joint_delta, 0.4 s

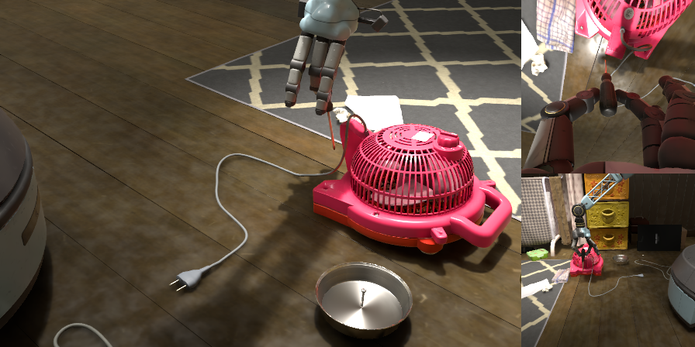R joints 5 87 45 64 122 -52 -12, 826 257 224, -5 4 -100, -53 -85 -1, 19, tips 0 -24 175, 30 94 176, 0 19 177, -30 94 176. Torso joints 132. Camera 544 -824 707, 12 84 -53, 99 -14 1

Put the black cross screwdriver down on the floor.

R486457428551558596871485t500514495i500500500m500477490 T498
